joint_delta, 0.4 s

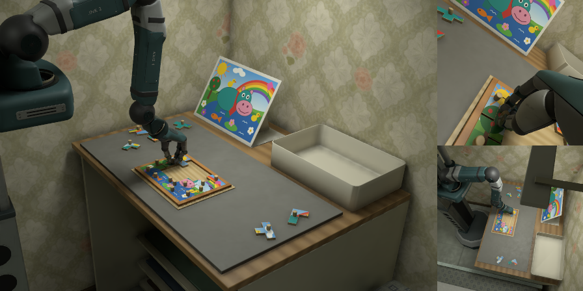R joints -8 68 121 -47 11, 481 81 41, 0 11 -99, 100 -1 0, 3, tips 16 37 125, 21 58 126, 4 52 125. Torso joints 808. Camera -152 -1271 850, 46 77 -45, 86 -50 2

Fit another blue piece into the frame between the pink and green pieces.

R499500505488500510t500494500i500506500m500506500
